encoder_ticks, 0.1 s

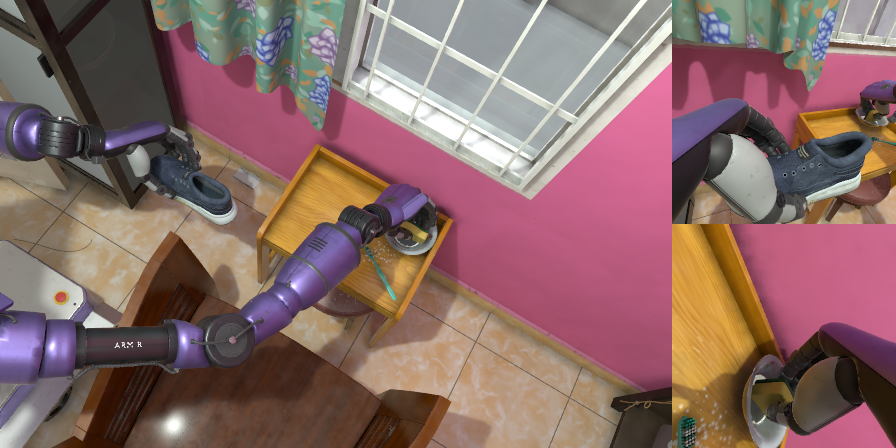R joints 60 51 -49 47 42 -32 -13, 974 -957 573, 13 -54 -83, 99 13 7, 19, tips 26 56 219, 37 100 220, 7 101 219, -22 95 213, -48 98 191. L joints 56 -2 -68 95 14 -67 93, 691 -346 712, -3 -66 -75, -100 4 0, 78, tips 26 -30 217, 37 -132 219, 7 -137 219, -22 -144 213, -48 -140 191. Torso joints 282. Camera 180 -933 2303, 36 9 -93, 50 -86 11
2732,2625,1493,2587,2522,1681,1900,19,26,56,219,37,100,220,7,101,219,-22,95,213,-48,98,191,2685,2029,1272,3134,2211,1287,3103,78,26,-30,217,37,-132,219,7,-137,219,-22,-144,213,-48,-140,191,282

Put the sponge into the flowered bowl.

2729,2624,1493,2586,2518,1687,1903,4,26,62,217,37,98,219,7,99,219,-22,94,213,-48,98,191,2684,2030,1273,3135,2212,1289,3104,63,25,-58,212,37,-119,217,7,-128,218,-22,-140,213,-49,-139,191,282
